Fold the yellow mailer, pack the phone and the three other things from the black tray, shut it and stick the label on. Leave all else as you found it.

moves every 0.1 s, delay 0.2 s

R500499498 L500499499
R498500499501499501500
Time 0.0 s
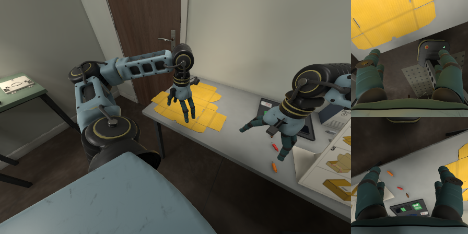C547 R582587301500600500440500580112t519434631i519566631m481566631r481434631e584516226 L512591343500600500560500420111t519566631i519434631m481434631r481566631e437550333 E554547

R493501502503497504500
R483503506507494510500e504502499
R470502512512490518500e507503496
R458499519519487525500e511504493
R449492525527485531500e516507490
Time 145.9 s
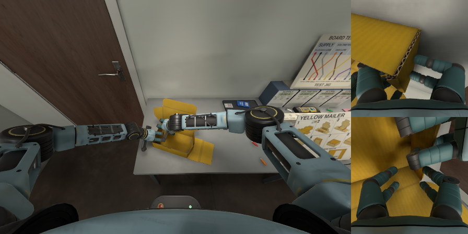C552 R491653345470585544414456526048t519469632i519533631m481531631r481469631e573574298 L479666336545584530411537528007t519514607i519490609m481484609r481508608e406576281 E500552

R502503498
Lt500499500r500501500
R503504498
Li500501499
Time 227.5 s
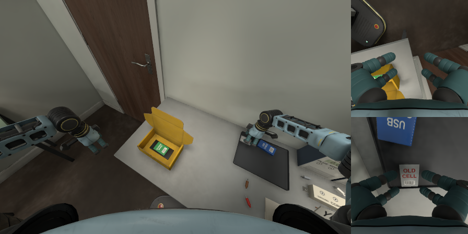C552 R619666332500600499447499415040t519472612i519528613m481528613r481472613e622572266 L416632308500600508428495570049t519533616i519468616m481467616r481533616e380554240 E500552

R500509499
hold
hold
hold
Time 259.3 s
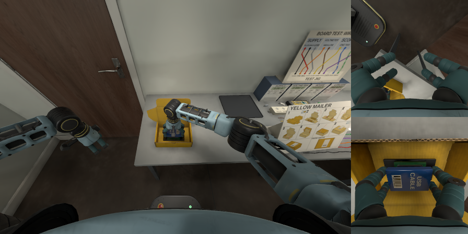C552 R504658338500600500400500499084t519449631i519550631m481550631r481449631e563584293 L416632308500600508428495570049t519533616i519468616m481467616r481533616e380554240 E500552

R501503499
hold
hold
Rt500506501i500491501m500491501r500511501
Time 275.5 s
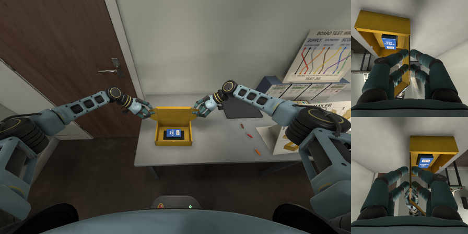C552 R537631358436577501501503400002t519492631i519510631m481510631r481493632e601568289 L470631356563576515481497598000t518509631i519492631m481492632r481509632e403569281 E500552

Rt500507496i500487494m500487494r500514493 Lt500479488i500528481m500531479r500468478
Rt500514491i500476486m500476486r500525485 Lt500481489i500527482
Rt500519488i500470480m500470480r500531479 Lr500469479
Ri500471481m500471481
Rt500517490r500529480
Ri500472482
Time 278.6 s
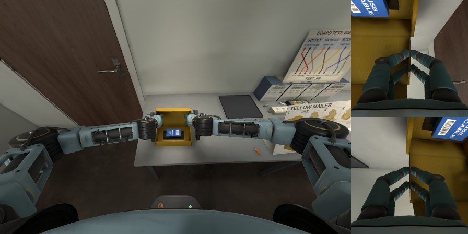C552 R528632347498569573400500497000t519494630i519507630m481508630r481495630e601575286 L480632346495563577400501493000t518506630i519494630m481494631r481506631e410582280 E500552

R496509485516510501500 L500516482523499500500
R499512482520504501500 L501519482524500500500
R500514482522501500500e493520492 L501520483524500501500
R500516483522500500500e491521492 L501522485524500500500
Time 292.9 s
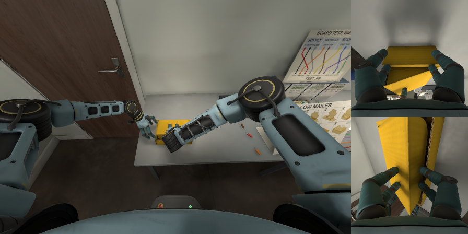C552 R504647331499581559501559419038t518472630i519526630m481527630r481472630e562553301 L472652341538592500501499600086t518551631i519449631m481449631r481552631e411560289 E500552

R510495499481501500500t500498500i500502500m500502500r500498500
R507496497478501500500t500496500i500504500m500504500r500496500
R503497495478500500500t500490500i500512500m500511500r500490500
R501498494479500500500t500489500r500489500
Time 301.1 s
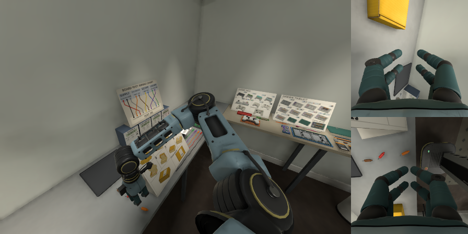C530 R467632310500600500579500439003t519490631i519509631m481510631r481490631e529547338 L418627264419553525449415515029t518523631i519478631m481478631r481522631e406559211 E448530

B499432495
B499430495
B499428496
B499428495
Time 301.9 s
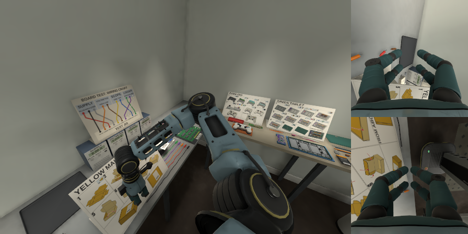C530 R467632310500600500579500439003t519490631i519509631m481510631r481490631e531547341 L418627263419553525449415515029t518523631i519478631m481478631r481522631e408559214 E448530

B499426495
B499427495
B499428495
B499428495
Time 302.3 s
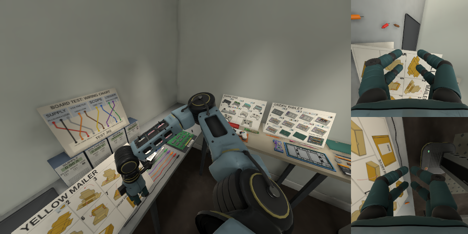C530 R467632310500600500579500439003t519490631i519509631m481510631r481490631e528547337 L418627263419553525449415515029t518523631i519478631m481478631r481522631e406559210 E448530

B499429495
B499430496
B499432496
B499433496
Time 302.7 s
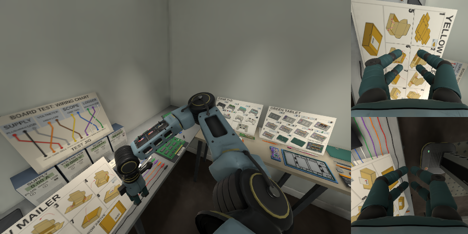C530 R467633310500600500579500439003t519490631i519509631m481510631r481490631e528547338 L418627263419553525449415515029t518523631i519478631m481478631r481522631e406559210 E448530

B500435495
B500437495
B499439496
B499441496
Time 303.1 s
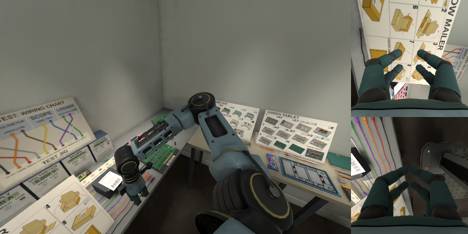C530 R467632310500600500579500439003t519490631i519509631m481510631r481490631e531547340 L418627263419553525449415515029t518523631i519478631m481478631r481522631e408559213 E448530

B499443496
B499446496
B499449497
B500452497
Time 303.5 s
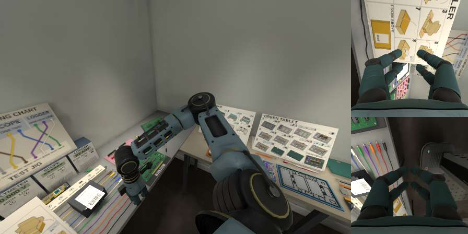C530 R467632310500600500579500439003t519490631i519509631m481510631r481490631e529547338 L418627263419553525449415515029t518523631i519478631m481478631r481522631e406559211 E448530

B500454497
B500457497
B500461498
B500465498
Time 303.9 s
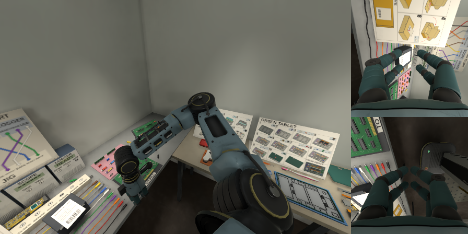C530 R467633310500600500579500439003t519490631i519509631m481510631r481490631e529547339 L418627263419553525449415515029t518523631i519478631m481478631r481522631e407559211 E448530

B499468498
B499471498
B500475498
B500479498
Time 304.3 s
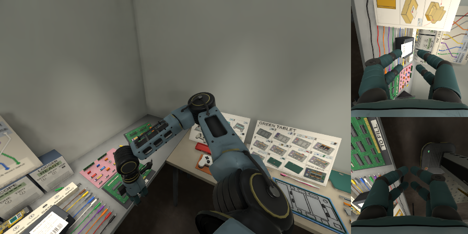C530 R467632310500600500579500439003t519490631i519509631m481510631r481490631e530547339 L418627263419553525449415515029t518523631i519478631m481478631r481522631e407559212 E448530

B500483499
B500487500
B500490500
B500494499
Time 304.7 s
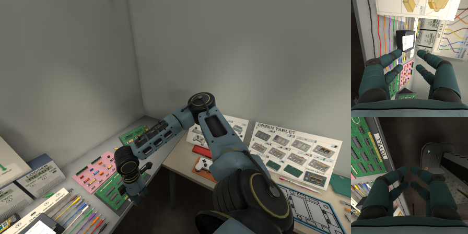C530 R467633310500600500579500439003t519490631i519509631m481510631r481490631e530547340 L418627263419553525449415515029t518523631i519478631m481478631r481522631e407559213 E448530

hold
hold
hold
E504501
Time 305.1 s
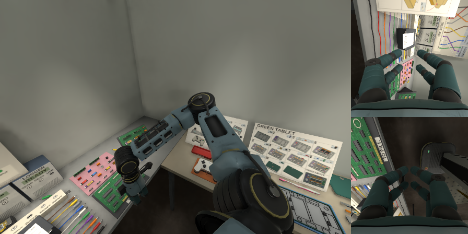C530 R467632310500600500579500439003t519490631i519509631m481510631r481490631e530547340 L418627263419553525449415515029t518523631i519478631m481478631r481522631e408559213 E448530

E522508
E552518
E587530
E616540
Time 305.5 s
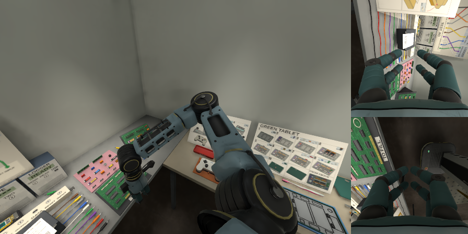C532 R477631314500600500572500431003t519490631i519509631m481510631r481490631e544546337 L423626273422553534451415521029t518523631i519478631m481478631r481522631e407558225 E454532

E633546
E635547
E621542
E593532
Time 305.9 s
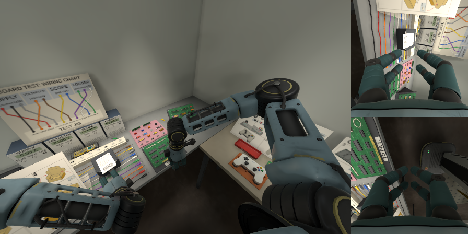C541 R521627319500600500533500406003t519490631i519509631m481510631r481490631e591542310 L454622307446553566466415540029t518523631i519478631m481478631r481522631e418554271 E481541

E557520
hold
hold
hold
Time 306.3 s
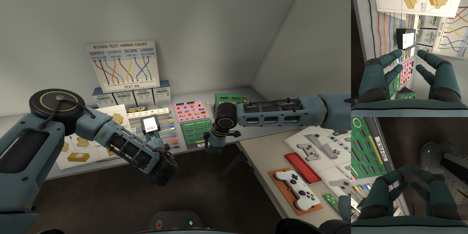C548 R550625311500600500501500400003t519490631i519509631m481510631r481490631e613539280 L483619321470553579481415549029t518523631i519478631m481478631r481522631e437552299 E500548

hold
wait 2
L495516514500501500500
L491534530500502500500
L487547542
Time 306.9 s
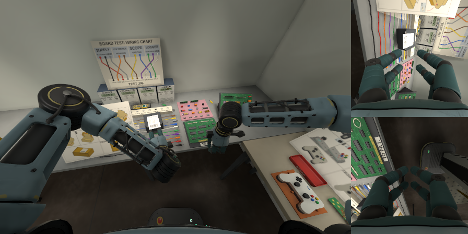C548 R551625311500600500500500400003t519490631i519509631m481510631r481490631e613539279 L483620322471553580481415549029t518523631i519478631m481478631r481522631e438552299 E500548

L486551545500503500500e491526497
L486551546499504500500e486536494
L486548543e483541491
L489534529e487533492
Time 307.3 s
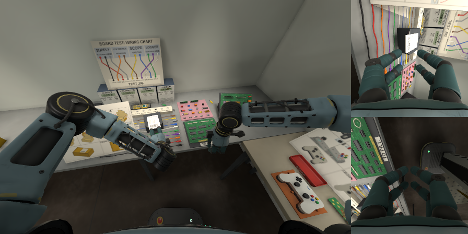C548 R551625311500600500500500400003t519490631i519509631m481510631r481490631e613539279 L479637337472553580483415550029t518523631i519478631m481478631r481522631e436560298 E500548

L492518514e490519494
L497505504e496505498
Le497501499
hold
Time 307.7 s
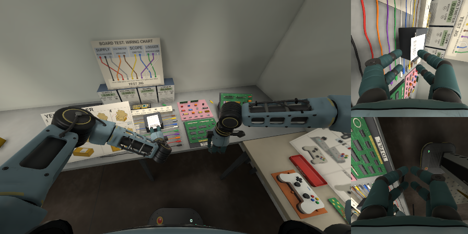C548 R551625311500600500500500400003t519490631i519509631m481510631r481490631e614539279 L477646345473553580484415551029t518523631i519478631m481478631r481522631e432568296 E500548

hold
L498507507506501501500t500498499i500503499m500504499r500496499e503513497
L497515515511501503500t500490497i500515495m500515495r500485495e507525494
L495518520514501504500t500497499i500505499m500505499r500495499e508534491
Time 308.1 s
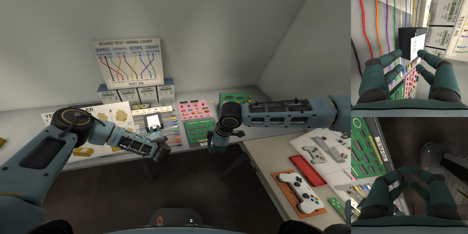C548 R551625311500600500500500400003t519490631i519509631m481510631r481490631e613539279 L477646346474552581484415550028t518522631i519478631m481478631r481522631e432569296 E500548

L494516522514500504500t500490497i500516495m500516495r500484495e508532490
L493512521512500504500t500501501i500499501m500499501r500501501
L493509520509500503500t500493498i500510497m500510497r500490497
L493506519507501502500t500504503i500492504m500491504r500509504
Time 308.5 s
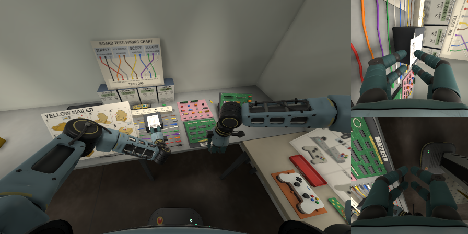C548 R551625311500600500500500400003t519490631i519509631m481510631r481490631e613539279 L475652355471536589489407535008t518515629i519490628m481490628r481510628e435579293 E500548

L494503517505501501500m500492503r500508503e504509497
L495501511t500505502e501507497
L497500505i500495501
hold
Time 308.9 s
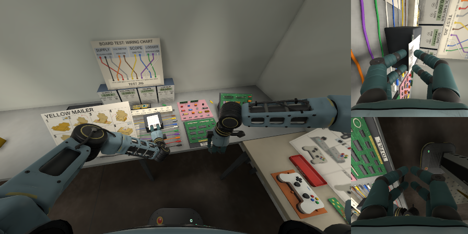C548 R551625311500600500500500400003t519490631i519509631m481510631r481490631e613539279 L473653360471531591490405530016t518517631i519484631m481484631r481516631e437583292 E500548

hold
hold
Lt500496500i500505500m500505500r500495500
hold
Lt500496500
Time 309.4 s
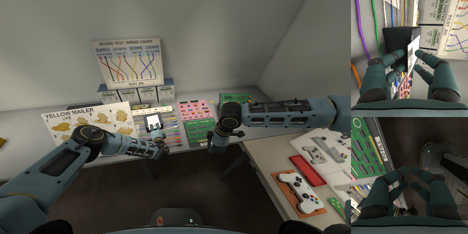C548 R551625311500600500500500400003t519490631i519509631m481510631r481490631e613539279 L473653360471531591490405530016t518516631i519484631m481484631r481516631e437583292 E500548

Lt500496500i500505500m500505500r500495500
Lt500496500i500505500m500505500r500495500
Lt500496500i500505500r500495500
Lt500496500i500505500m500505500r500495500
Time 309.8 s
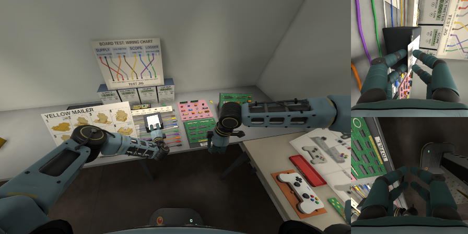C548 R551625311500600500500500400003t519490631i519509631m481510631r481490631e613539279 L473653360471531591490405530005t518511631i519489631m481490631r481510631e437583292 E500548

Lt500496500i500505500m500505500r500495500
Lt500496500i500505500m500505500r500499500
Lt500499500i500502500m500502500r500499500
Lt500495497i500509495m500509495r500490495
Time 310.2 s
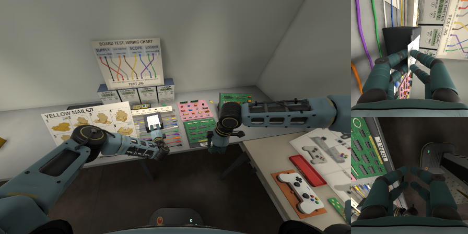C548 R551625311500600500500500400003t519490631i519509631m481510631r481490631e613539279 L473653360471531591490405530000t518508631i519493632m481493632r481508632e437583292 E500548

Lt500489494i500517490m500517490r500480489
Lt500485492i500523486m500522486r500475485
Li500521487r500476486
Lm500520488
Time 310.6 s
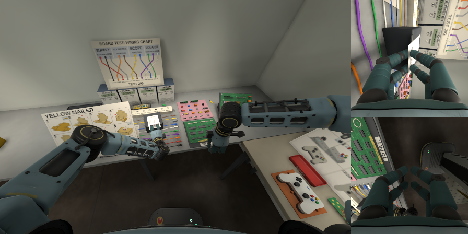C548 R551625311500600500500500400003t519490631i519509631m481510631r481490631e613539279 L473653361471531591490405529000t518507630i519495630m481495630r481507631e437583292 E500548

L500499497i500520488
L501498494
L503496489
L504495484
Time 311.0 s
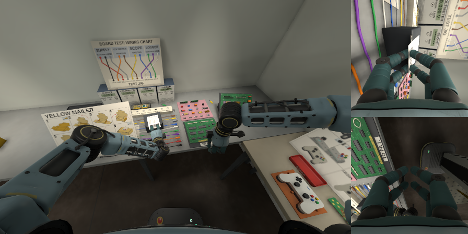C548 R551625311500600500500500400003t519490631i519509631m481510631r481490631e613539279 L473653360471531591490405529000t518507630i519495630m481495630r481506631e436583291 E500548

L506494479
L506492478
L506492478
L507490476
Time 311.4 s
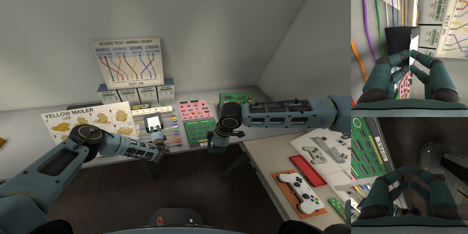C548 R551625311500600500500500400003t519490631i519509631m481510631r481490631e613539280 L475651354472531591490405530000t518506630i519496630m481495630r481506630e435582292 E500548

L508483472
L511472466
L513459466501501500500
L516451470501502500500e496479508
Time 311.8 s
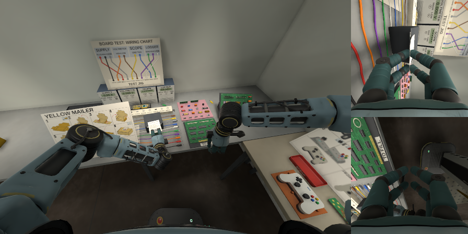C548 R551625311500600500500500400003t519490631i519509631m481510631r481490631e613539279 L477646346472532591490405530000t518506630i519496630m481495630r481506630e433581292 E500548

L520445476501504501500
L524441481501505501500
L526439484501506501500
L527437485501507500500
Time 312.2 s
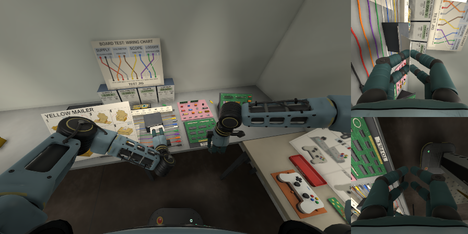C548 R551625311500600500500500400003t519490631i519509631m481510631r481490631e613539279 L484629337476532592492405530000t518506630i519496630m481495630r481506630e432573295 E500548

R499499494 L527437486501508500500
R499499488 L527437486501508500500
R499499482 L528437486501508500500
R500499478 L528437485501508500500
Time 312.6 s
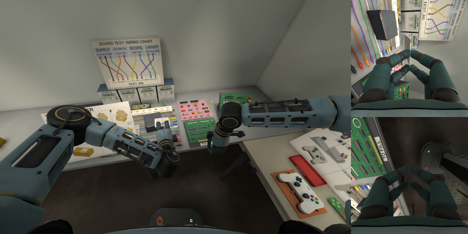C548 R551625309500600500500500400003t519490631i519509631m481510631r481490631e614539279 L494605332485531594495405531000t518506630i519496630m481495630r481506630e432564297 E500548

R500500477 L528437485501508500500
R499500477e508508493 L527437485501507500500
R499500481e507510494 L527437486501507500500e515470504
R499499488 L527437486501508500500e515466501
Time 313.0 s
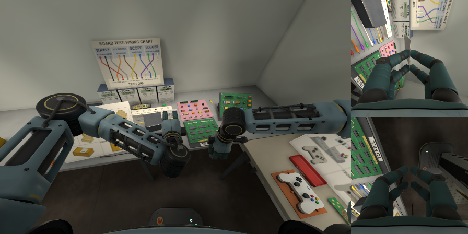C548 R551625302500600500500500400003t519490631i519509631m481510631r481490631e616540277 L504584327493531595498405531000t518506630i519496630m481495630r481506630e436555299 E500548

L522449488500507500500e514468499
L513468492
R499500499 L505486496
hold
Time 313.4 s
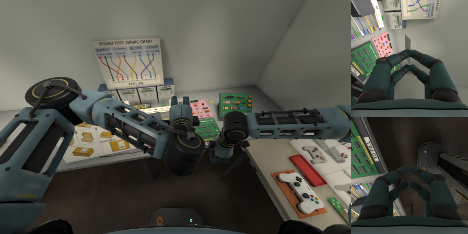C548 R551625300500600500500500400003t519490631i519509631m481510631r481490631e617542276 L511569324500532595500405532000t518506630i519496630m481495630r481506630e440545299 E500548

hold
L499500499501500500500
hold
hold
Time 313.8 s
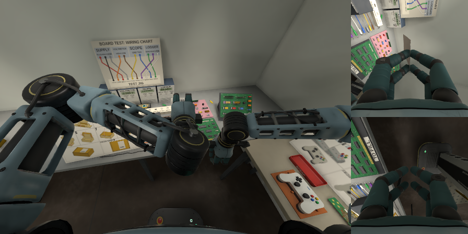C548 R551625300500600500500500400003t519490631i519509631m481510631r481490631e618542275 L512568324500531595500405531000t518506630i519496630m481495630r481506630e441544299 E500548

hold
hold
R498499499 L498500499
hold
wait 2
